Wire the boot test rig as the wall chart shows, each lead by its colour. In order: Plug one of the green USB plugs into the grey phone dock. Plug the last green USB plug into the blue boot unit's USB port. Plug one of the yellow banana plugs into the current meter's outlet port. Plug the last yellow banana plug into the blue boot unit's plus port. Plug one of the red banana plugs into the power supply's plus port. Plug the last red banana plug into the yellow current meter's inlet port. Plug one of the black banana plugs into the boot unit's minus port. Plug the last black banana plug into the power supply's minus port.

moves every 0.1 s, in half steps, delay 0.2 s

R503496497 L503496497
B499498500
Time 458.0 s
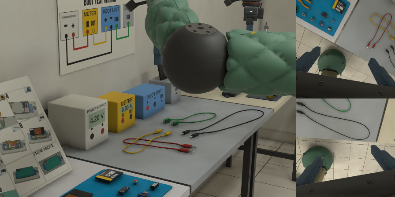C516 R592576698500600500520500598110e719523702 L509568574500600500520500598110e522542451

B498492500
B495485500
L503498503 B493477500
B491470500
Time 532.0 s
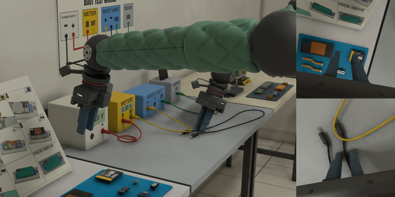C516 R546649666463591480452499587018e657550751 L459611553478597512549500587026e560536456

hold
hold
R507494501
R514492505e498496499 Le493510517
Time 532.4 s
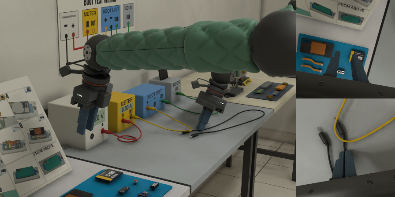C516 R546649666463591480452499587001e657550751 L459611553478597512549500587026e560536456

R526492512e512494505
R537490519
R545492524
R548496527
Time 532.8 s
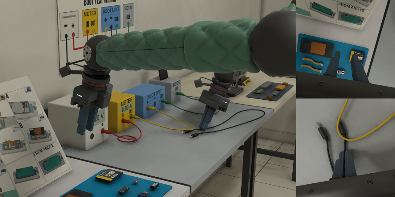C516 R550648668463591480452499587001e660549753 L459611553478597512549500587026e560536456

R548500527
R544500525
R537500519
R529502515
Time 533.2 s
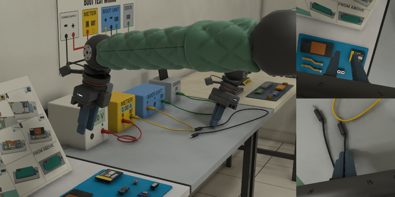C516 R560648674463591480452499587001e672549757 L459611553478597512549500587026e560536456

R519502509
R513502506500500500517
hold
hold
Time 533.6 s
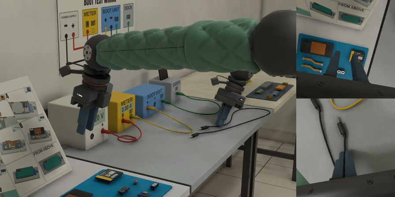C516 R565649677463591480452500587001e679550758 L459611553478597512549500587026e560536457

hold
R503494497
R503488497
R500478497500500500508
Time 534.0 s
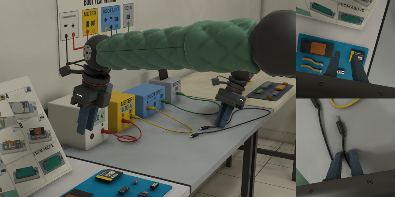C516 R566649678463591480452500587018e680550759 L459611553478597512549500587026e560536457

R492466493
R483462485500498500500e471482493
R469468475500496500500
R457476467500494500500
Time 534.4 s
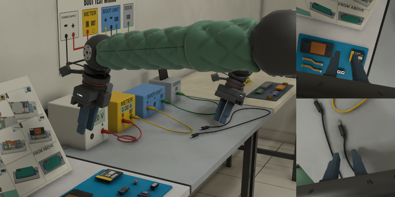C516 R564645677463591480451500587026e680549759 L459611553478597512549500587026e560536457

R460484467
R467488474500496500500
R480492483
R491492489502498501500
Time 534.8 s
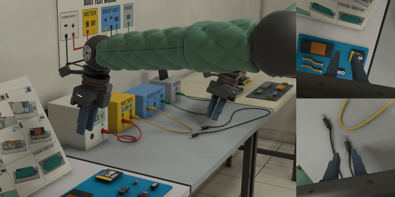C516 R556640671464591478449500586026e671546756 L459612553478597512549500587026e560536457

R497494495
hold
hold
hold
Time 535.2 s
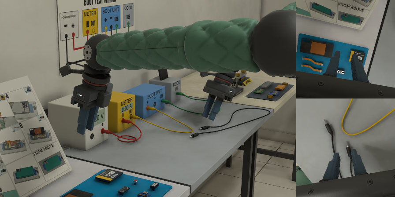C516 R554640669464591478447499585026e667546755 L459611553477597512549500587026e560536457

R496508499
R490518502498498499500
R492530503
R493536502
R497532500
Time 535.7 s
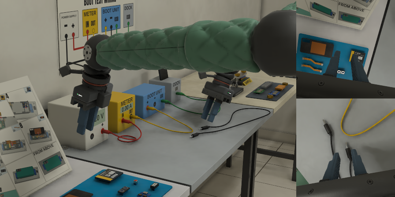C516 R552642670464591478447500585026e666547755 L459611552478597512549500587026e560536456

R501518498
R503506497
Re484498494
hold
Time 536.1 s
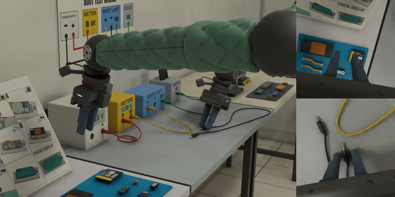C516 R551649670465591477447500585026e664549754 L459611553478597512549500587026e560536457

R501496498500500500474
R501496498
hold
hold
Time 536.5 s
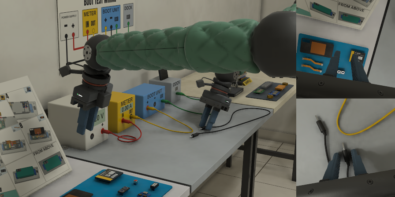C516 R551649670464591477447500585025e663549754 L459611553478597512549500587026e560536456

hold
hold
R499480502
R495462506502502501500
R480446523500514500500
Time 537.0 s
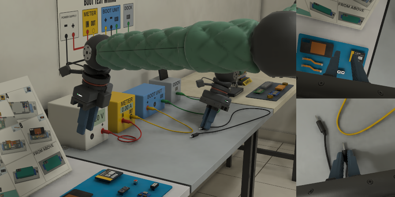C516 R551649670465591477447501585010e663549754 L459611553478597512549500587026e560536456

R463436542500532500500
R443444565500556500500e478480491
R430462580501572498500e464486487
R423476587503580500500e446494479
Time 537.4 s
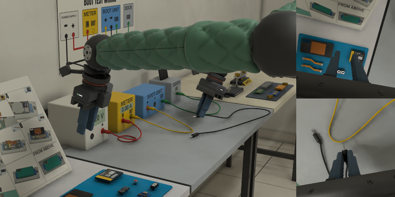C516 R545638677461591483461500592010e665546754 L459611553478597512549500587026e560536456

R425488588502582501500e439500476 Le492520515
R423496587502580501500e429502469
R429508581502570501500e424510465
R436516569502550501500
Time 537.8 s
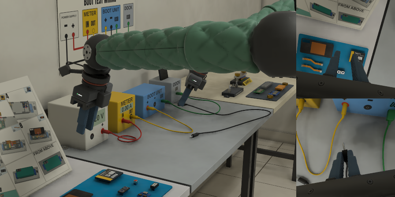C516 R529634696459591507518501598010e658543752 L459611553478597512549500587026e560536456

R452526551502528501500
R471524530502512501500
R483514517
R493506505
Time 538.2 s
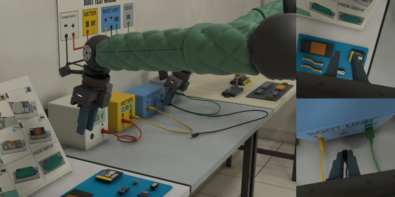C516 R517639710463591520548500588010e648545747 L459611553478597512549500587026e560537456

R500500500
hold
hold
hold
R497496500
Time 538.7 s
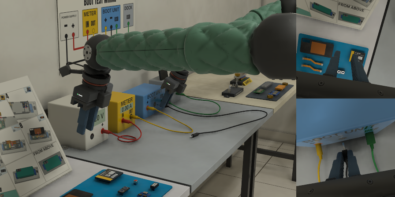C516 R515641711463591520549500587010e646546746 L459611553478597512549500587026e561537456

R495496503
R492496503
R492496503
R492496503
R493496505
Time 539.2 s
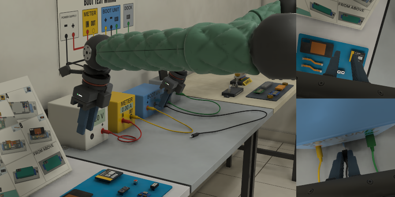C516 R514641712463591520549500587010e645546746 L459611553478597512549500587026e560537456

R490496505
R490496505
R490496505
R490496505
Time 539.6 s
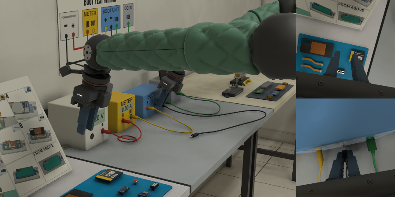C516 R512641713463591520549500587010e644547745 L459611553478597512549500587026e560537456

R489496504
R486496507502500501500
R485496508
R486498507
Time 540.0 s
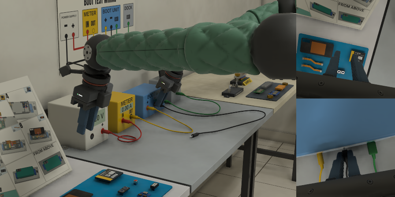C516 R510641714464591520549500587010e643547744 L459611552477597512549500587026e560537456

R488498505
hold
hold
R495498503
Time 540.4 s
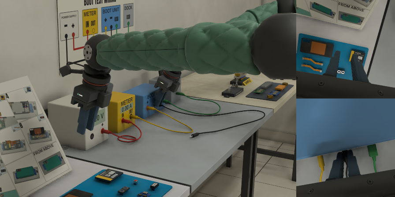C516 R510641714465591520549500587010e642547744 L459611552477597512549500587026e560537456

R500498500
R503498497
R504498495502500501516
hold
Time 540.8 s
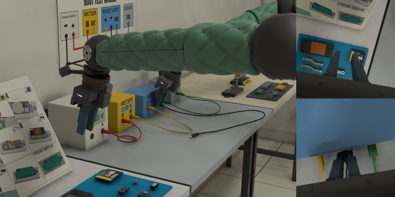C516 R510641714464591520549500587010e642547744 L459611553478597512549500587026e560537457

hold
hold
R504492498
R507480495
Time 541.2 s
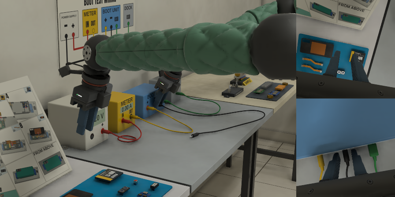C516 R510641714464591521549499587026e642547744 L459611553478597512549500587026e560537456

R513470488500498500500
R526464467499486502500
R537464442499472502500e515488508
R547476416502456501500e513492506
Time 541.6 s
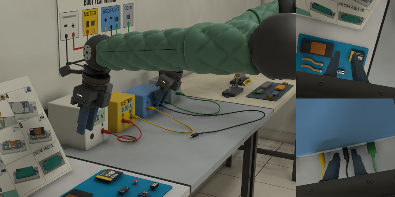C516 R511638713463591521548499588026e644546745 L459611553478597512549500587026e561537456

R551490393502444501500e507500504
R555502386500438500500e507504504
R553502382499434502500e502504501
R552502383499434502500e496508499
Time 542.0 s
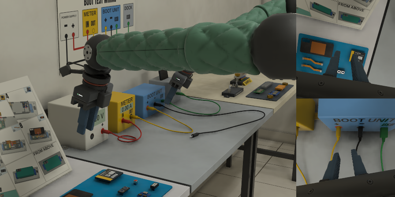C516 R520634697458590509520500598026e650543748 L459611552478597512549500587026e561537456

R553498385499436502500e488504495
R552504389499440502500e481506491
R548506393499448502500e474510488
R540514412499464502500e466512484 Le491506519
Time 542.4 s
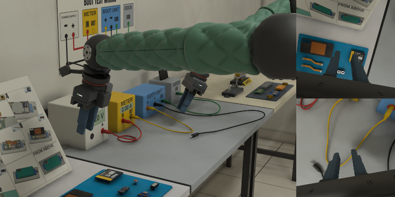C516 R531635672457590488473500596026e652543749 L459611553478597512549500587026e560537456

R532520433500478500500
R521516458
R515514476
R508504488
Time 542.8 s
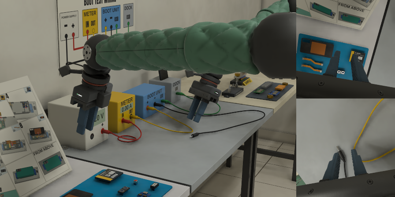C516 R539637654461589476447500585026e649544747 L459611553477597512549500587026e560537456

hold
hold
R501508498
R500520500
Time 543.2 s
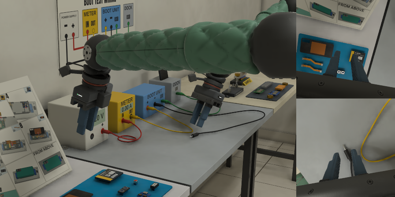C516 R541640651462589476446500584026e647546747 L459611553478597512549500587026e560537456

R500534500499500502500
R501536498
R501530498
R501518498
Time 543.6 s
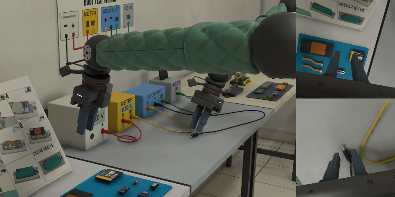C516 R541645651462589475446500584026e647548746 L459611552478597512549500587026e560537456

hold
hold
R501496498500500500474
hold
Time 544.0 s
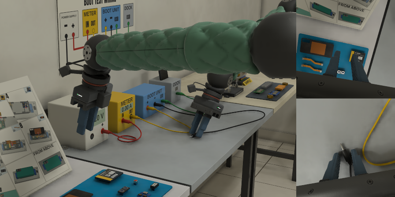C516 R541649651461589475446500584026e646551746 L459611553478597512549500587026e560537456

hold
hold
hold
hold
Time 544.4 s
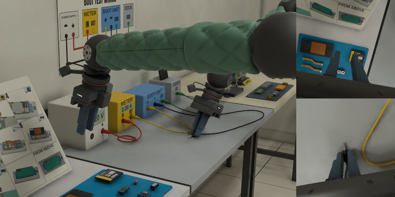C516 R541649651462589475446500584011e646550746 L459611552478597512549500587026e560537456

R500482497
R492464493500502500500e482484490
R474448485500510500500
R449442474500520500500
R421454460501532498500
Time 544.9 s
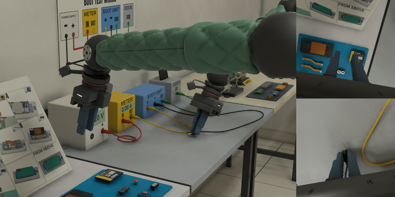C516 R540646650461589475447500585011e646549746 L459611553478597512549500587026e560537456

R397466447503544500500
R387476441502552501500e379500410
R387480441500554503500e383504403
R389484442500554503500e387510393
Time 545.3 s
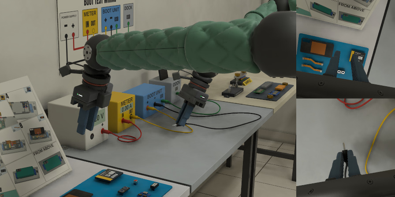C516 R524637643458589485467500594011e631545737 L459611552478597512549500587026e560536456

R387488441502554501500e388516383 Le491512519
R387494444502554501500e393522374
R386496445500552503500e399524366
R392508447502550501500e409536361
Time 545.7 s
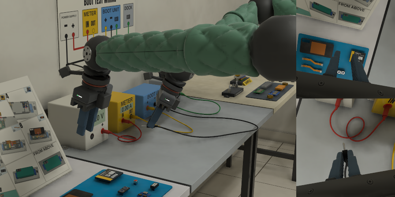C516 R499634630455589503507500600011e608546716 L459612552478597512549500587026e561537456

R395510456502544501500e422540362
R412518473500530503500e439542382
R434524490499516502500
R456520501
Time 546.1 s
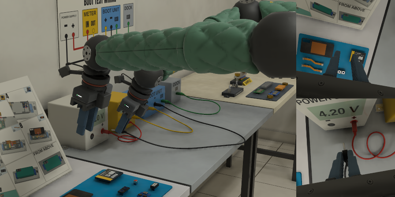C516 R475635619459589519542499591011e590549689 L459611552478597512549500587026e561536456

R476512506
R492506506502500501500
hold
hold
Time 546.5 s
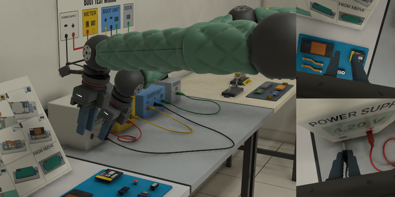C516 R464640618460589522548500588011e585554679 L459611552478597512549500587026e561536456

hold
hold
hold
R503498503
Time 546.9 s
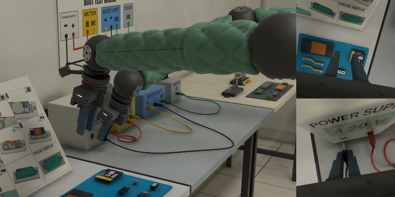C516 R463640618460589522548500588011e584554678 L459611552478597512549500587026e561536456

R503496505
R503496505
hold
hold
hold
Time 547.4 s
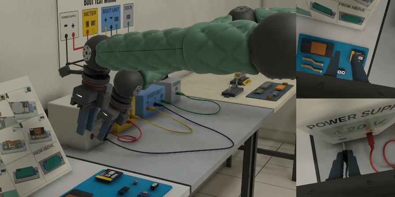C516 R463640619460589522548500588011e585554678 L459611552478597512549500587026e561536456

R499496504498502499500
R495498506497502497500
R493498508
R493496508
R493494505
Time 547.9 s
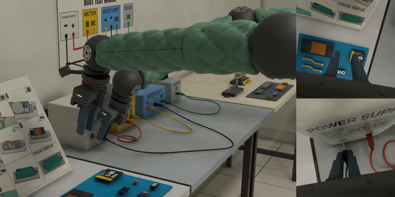C516 R463641619461590522549500587011e585555678 L459611552478597512549500587026e561536456

R493496505
R493496508
R492496509
R489496509
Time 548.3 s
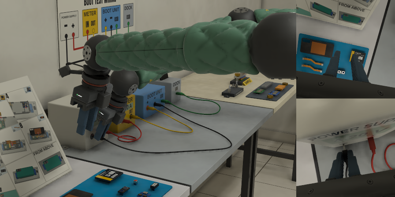C516 R461641620462590522549500587011e584555677 L459611552478597512549500587026e561536456

R489498509
R489496509
R488496511
R487498512
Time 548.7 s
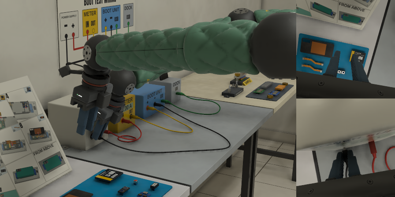C516 R459641621462590522549500587011e584556676 L459611552478597512549500587026e561536456

R484498512
hold
hold
hold
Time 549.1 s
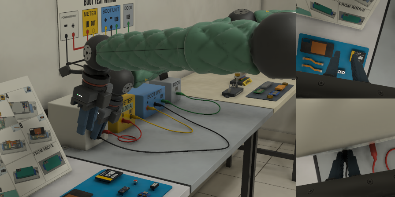C516 R458641622463590521549500587011e583556674 L459611552478597512549500587026e561536456

R498496506
R502496504
R504496501
R506496500500500503515
hold
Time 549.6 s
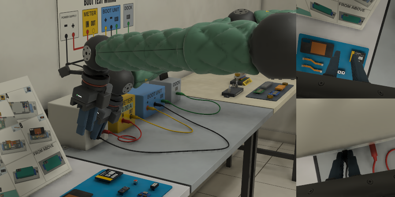C516 R458641622462590521549500587011e584556675 L459612552478597512549500587026e560536456

hold
hold
R504494501
R508484499
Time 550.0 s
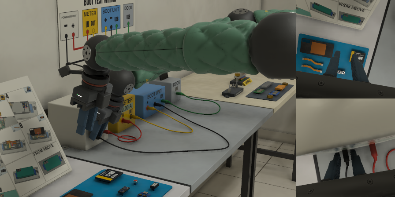C516 R458641621461590521549500587026e584556676 L459611552478597512549500587026e561536456

R518468495
R540444482
R563430468500500500514
R579426458
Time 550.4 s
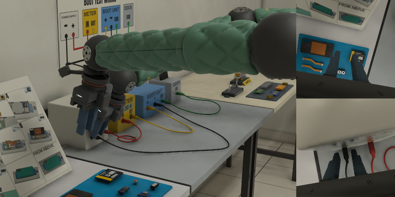C516 R460638621461590521549500587026e584554677 L459611552478597512549500587026e561536456

R584434456
R575444460
R559458469
R541468477
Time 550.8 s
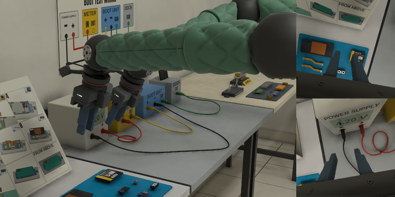C516 R475623612460589521549501587040e588543685 L459611552478597512549500587026e561536456

R526482488
R514490496
hold
hold
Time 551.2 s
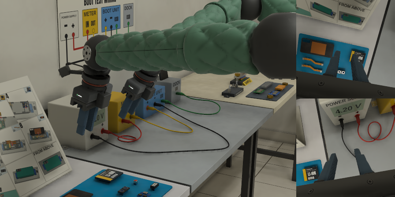C516 R484617607461589522549500587040e589539687 L459611552478597512549500587026e561536456

hold
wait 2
R501496498
hold
hold
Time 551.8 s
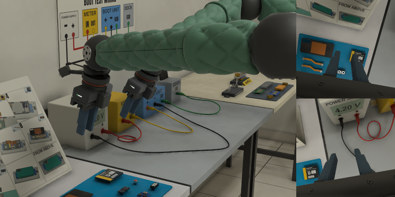C516 R484617607461590521549500587040e589538687 L459611552478597512549500587026e561536456

hold
hold
hold
hold
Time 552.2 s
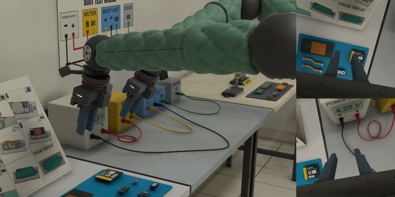C516 R484617607461590521549500587040e589538687 L459611552478597512549500587026e561536456

hold
hold
hold
hold
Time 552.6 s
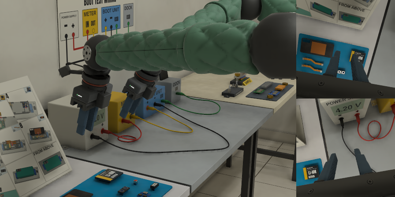C516 R484617607461590521549500587040e589538687 L459611552478597512549500587026e561536456

done
